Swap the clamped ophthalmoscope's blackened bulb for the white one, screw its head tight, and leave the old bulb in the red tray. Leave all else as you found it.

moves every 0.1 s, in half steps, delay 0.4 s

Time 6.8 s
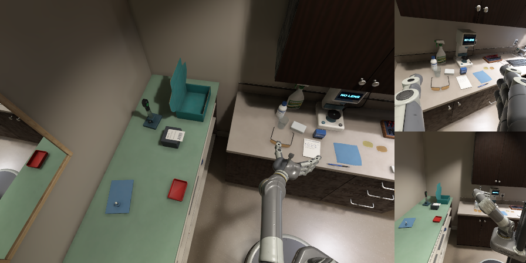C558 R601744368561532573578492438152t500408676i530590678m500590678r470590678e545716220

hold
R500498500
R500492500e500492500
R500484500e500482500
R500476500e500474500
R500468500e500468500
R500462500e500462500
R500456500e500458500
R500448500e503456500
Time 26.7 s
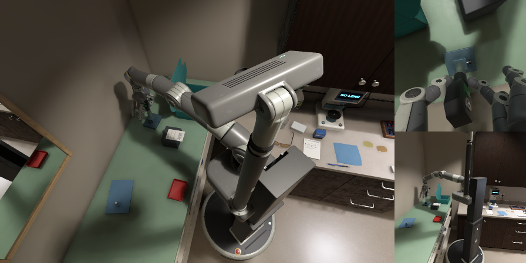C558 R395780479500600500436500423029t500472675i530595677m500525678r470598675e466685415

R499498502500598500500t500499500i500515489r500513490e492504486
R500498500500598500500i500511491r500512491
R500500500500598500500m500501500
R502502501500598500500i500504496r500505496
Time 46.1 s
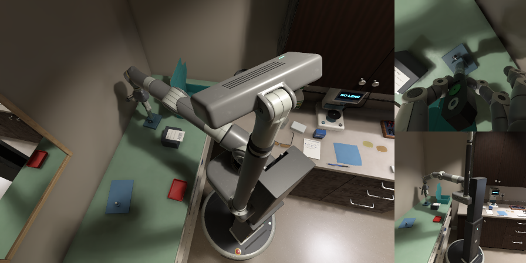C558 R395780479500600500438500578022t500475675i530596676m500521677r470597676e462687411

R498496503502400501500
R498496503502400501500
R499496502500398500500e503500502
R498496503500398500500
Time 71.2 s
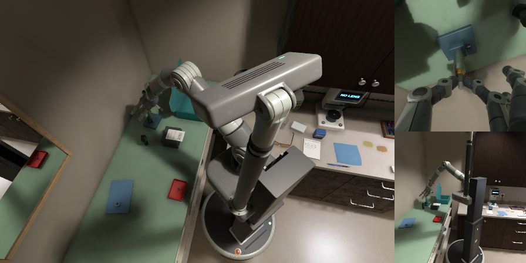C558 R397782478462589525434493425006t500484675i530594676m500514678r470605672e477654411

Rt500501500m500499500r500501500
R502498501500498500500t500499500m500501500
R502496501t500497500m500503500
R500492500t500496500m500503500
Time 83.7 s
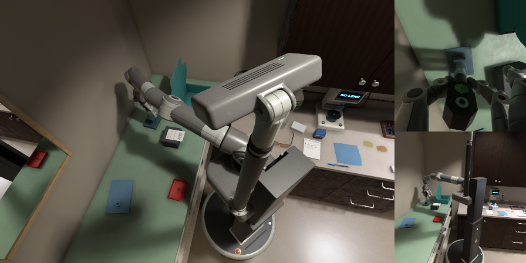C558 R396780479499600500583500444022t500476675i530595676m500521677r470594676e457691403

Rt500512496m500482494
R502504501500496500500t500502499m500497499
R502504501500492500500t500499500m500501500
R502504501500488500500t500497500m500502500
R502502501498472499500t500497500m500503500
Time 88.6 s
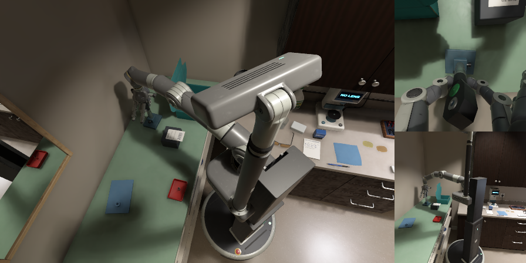C558 R395780479500600500460500408023t500475675i530621661m500522677r470620661e466685415

R499498502500600500500i500492505m500472488r500492505
R499498502500600500500i500492505r500492505e490504485
R499500502500600500500i500492505r500492505
R499500502501600498500i500492504
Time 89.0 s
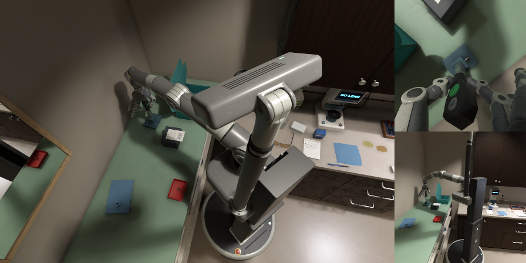C558 R395780479500600500408500461022t500476675i530612667m500521677r470611668e465685414

R501498503500600500500
R501500503500598500500
R501500503500600500500i500496501
R501498503500600500500
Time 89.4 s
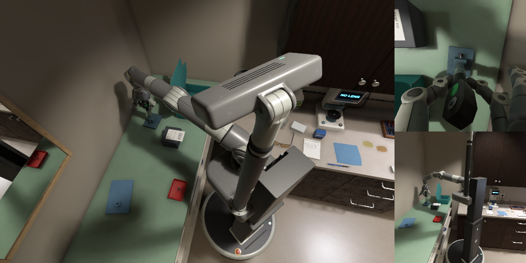C558 R395780479500600500407500536022t500475675i530602673m500521677r470602674e463686411

R502500501500600500500
R502500501500600500500
R502500501500600500500
R502500501501600498500
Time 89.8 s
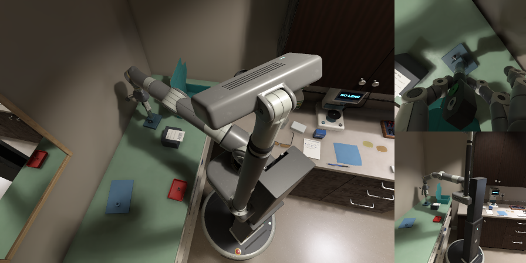C558 R396780479500600500467500594022t500475675i530595676m500521677r470600675e461688410

R502500501501598498500
R502500501500600500500
R502500501500600500500
R502500501500600500500
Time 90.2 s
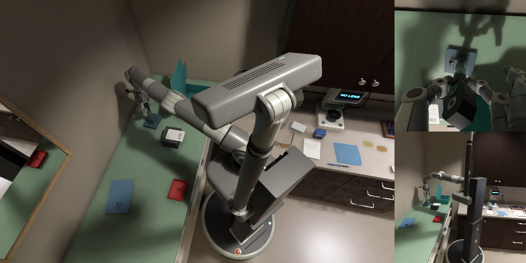C558 R396780479500600500542500591022t500475675i530594676m500521677r470600675e460688408

R502500501502600501500e488506484
R502500501500600500500
R500500500500600500500
R501500503500598500500
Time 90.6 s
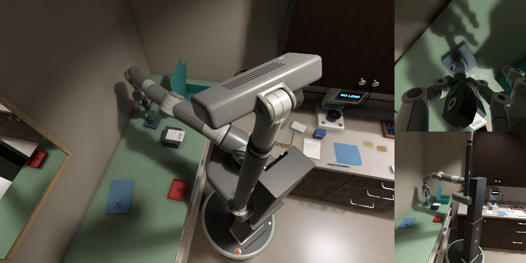C558 R396780479500600500589500545022t500475675i530594676m500521677r470600675e459689407

R502498501500582500500
R502500501501562498500
R502500501501536498500
R502498501500514500500
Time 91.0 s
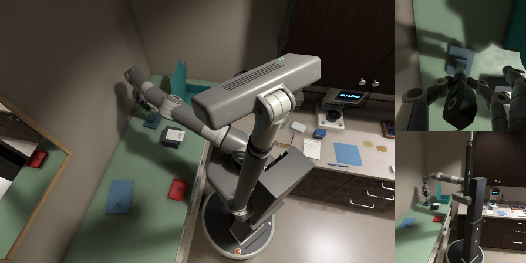C558 R396780479500600500592500461022t500475675i530594676m500521677r470600675e457691404

hold
hold
R502500501500496500500t500512496m500483494
R502500501500494500500t500502499m500497499
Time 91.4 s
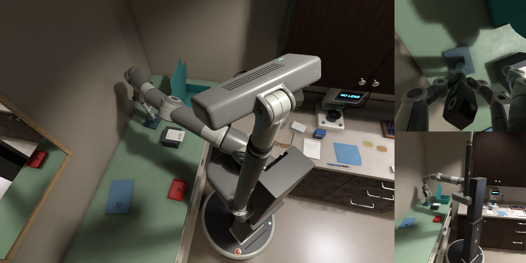C558 R396780479500600500576500435022t500475675i530594676m500521677r470600675e456692403

R502500501500494500500t500499500m500501500
R502500501500490500500t500497500m500502500
R502500501500472500500t500497500m500503500
R500500500500452500500
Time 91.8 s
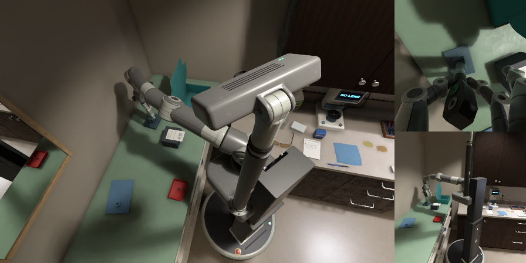C558 R396780479500600500577500436023t500475675i530594676m500521678r470600675e456692403

R500500500500428500500t500498500i500502499m500503500r500502499
R500498500500408500500t500499500i500507497r500506497
R500498500500400500500i500518490r500514491
R499498502500400500500i500518490m500501500r500513492
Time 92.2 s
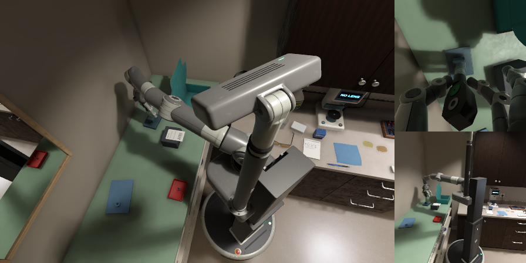C558 R396780479500600500586500449029t500472676i530594676m500524678r470600675e457692404

R499500502500400500500i500516490m500501500r500511492
R500500500499400502500i500512492r500511491
R500500500499400502500i500510492r500509492
R500498500500400500500i500508494r500508493e502498505
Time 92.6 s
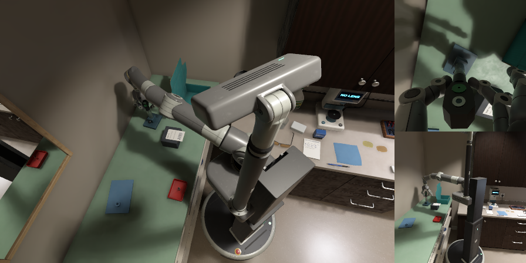C558 R396780479500600500599500516032t500471676i530605671m500527678r470608670e458690405

R500500500500402500500i500505496r500505496
R498500499500400500500
R499500502500400500500
R502500501500400500500
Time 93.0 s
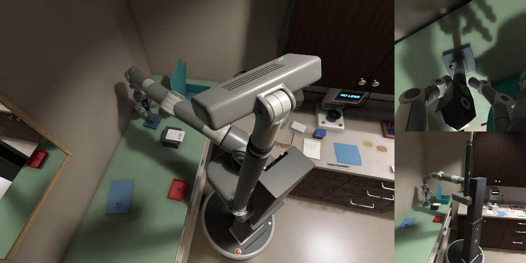C558 R396780479500600500559500581033t500471676i530621660m500527678r470621660e459688407

R500500500500400500500
R498498499500400500500
R500498500500400500500
R500500500500400500500
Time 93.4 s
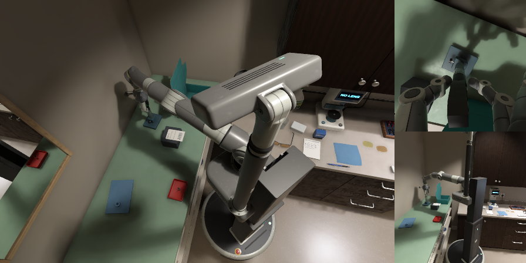C558 R396780480500600500477500597033t500471676i530625657m500527678r470625657e461687409

R500500500501402498500
R501500498501402498500
R501500498500400500500
R501498498500400500500
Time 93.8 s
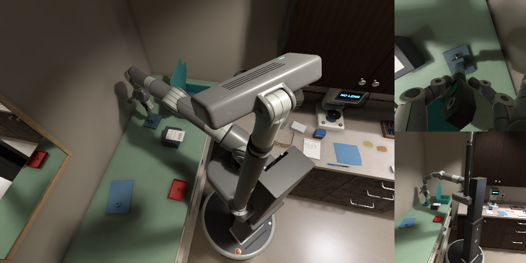C558 R395780479500600500421500561033t500471676i530625657m500527678r470624657e462687411

R503500499500400500500
R500500500500400500500
R500500500500400500500
R500498500500400500500
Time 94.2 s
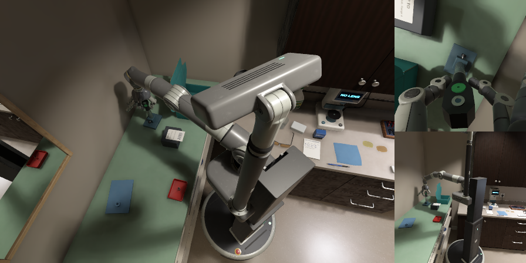C558 R395780479500600500401500489033t500471676i530625657m500527678r470624657e464686412

R503498499500404500500e500498504
R501500498500418500500
R498500499500438500500
R500500500500464500500
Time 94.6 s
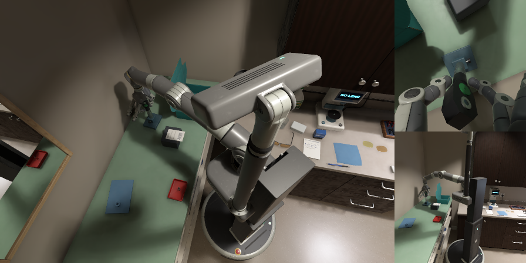C558 R395780479500600500437500422033t500471676i530625657m500527678r470624657e466685414

hold
hold
hold
R500500500500502500500t500504500m500495500
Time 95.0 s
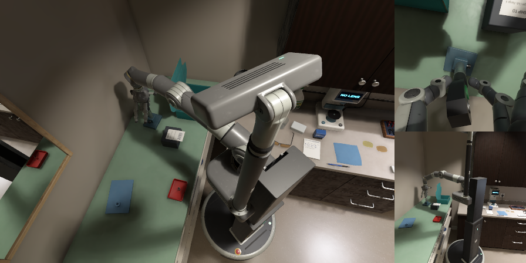C558 R395780479500600500488500401033t500471676i530625657m500527678r470624657e466684415

R500500500500504500500
R500500500500506500500t500504500
Rt500504500m500495500
R500500500500506500500t500503499m500495498
R500500500500512500500t500510497i500497503m500484494r500496503
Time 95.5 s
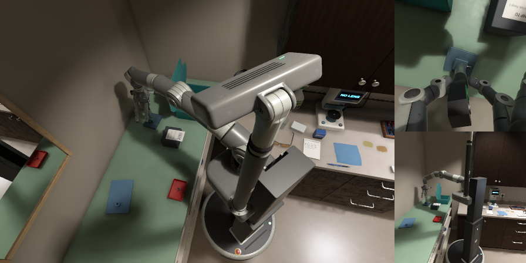C558 R396780479500600500490500400032t500471676i530625657m500527678r470624657e467684415

R500500500500528500500t500517493i500493506m500473488r500493506
R500498500500548500500t500519492i500491508m500471487r500493506
R500498500500572500500t500519492i500492506m500471487r500492506
R500498500500590500500t500519493i500492506r500492506
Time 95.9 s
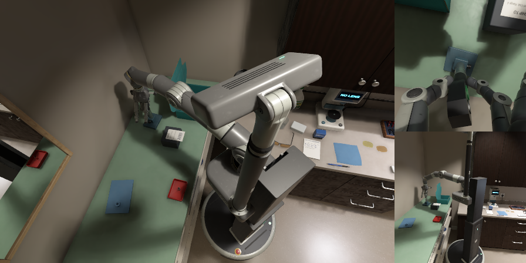C558 R395780479500600500485500401025t500474676i530625657m500523678r470624657e466684415

R500498500500598500500i500493505r500492506
R499498502500600500500i500497502r500492505
R499498502500600500500r500492505
R499498502500600500500r500493504
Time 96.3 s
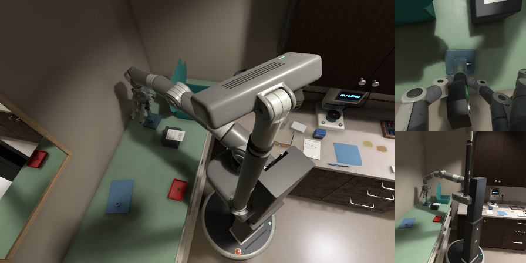C558 R395780479500600500444500417022t500476675i530614666m500521677r470615665e465685414

R499498502500600500500r500493504
R499498502500600500500
R499498502500598500500m500472488r500495503
R499498502500598500500
